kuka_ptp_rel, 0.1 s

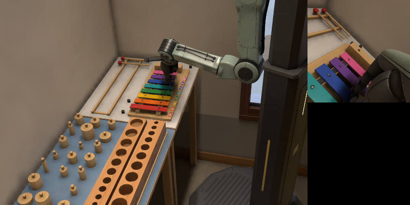R joints -12 -10 110 -34 -84 66, 469 -31 808, 1 -1 -100, 57 -82 1, 0, tips 19 43 148, 21 72 150, 8 53 86, -13 48 76. Torso joints 711. Base. Camera -510 1148 1814, 54 -59 -60, -77 -63 -8

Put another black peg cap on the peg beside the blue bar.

PTP_REL {A1 0.00, A2 -0.02, A3 -0.11, A4 -0.01, A5 0.11, A6 0.08}
GRIP(0.9)
SET_thumb({thumb_x 0.0, thumb_y -1.0, thumb_z 0.0})
SET_index({index_x 0.0, index_y 1.1, index_z 0.0})
